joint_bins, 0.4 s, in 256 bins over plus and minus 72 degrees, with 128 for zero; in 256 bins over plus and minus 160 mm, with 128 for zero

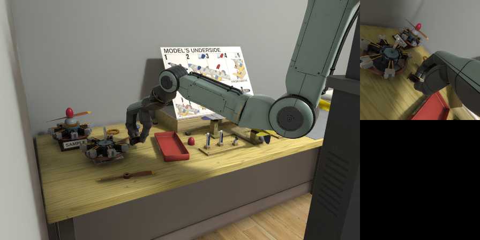R joints -44 1 103 -8 -62 10, 468 368 847, 9 5 -99, 82 57 10, 15, tips 19 39 148, 30 72 150, 8 74 149, -14 50 69. Torso joints 706. Camera -414 446 1196, 92 -23 -31, -24 -97 2

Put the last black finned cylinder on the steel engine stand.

108 139 128 102 106 147 1 128 128 128 128 128 128 128 128 128 128 130 128 128
